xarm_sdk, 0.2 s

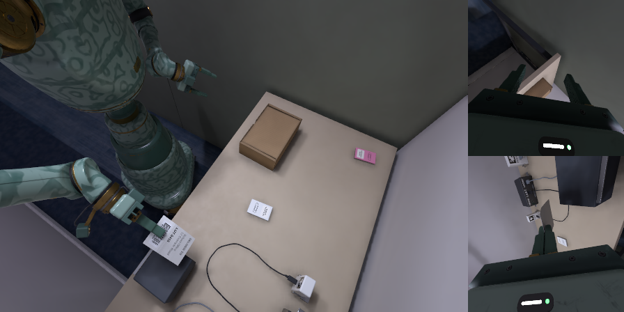R 297 -518 192, 72 -40 -58, -51 27 -82, 0. L 359 93 78, 81 14 -57, 47 44 77, 77. Base. Camera 479 -627 765, -1 49 -87, 100 3 1
right.set_servo_cartesian([297.0, -518.1, 192.3, -125.1, -0.6, -118.5])
right.set_gripper_position(2)
left.set_servo_cartesian([359.0, 93.4, 78.1, 126.5, 16.7, 111.7])
left.set_gripper_position(599)
base.move(0.0, 0.0, 0.0)

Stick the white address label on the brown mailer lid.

right.set_servo_cartesian([337.3, -484.2, 197.9, -125.3, -0.8, -117.5])
right.set_gripper_position(1)
left.set_servo_cartesian([359.0, 93.5, 78.1, 126.6, 16.8, 111.7])
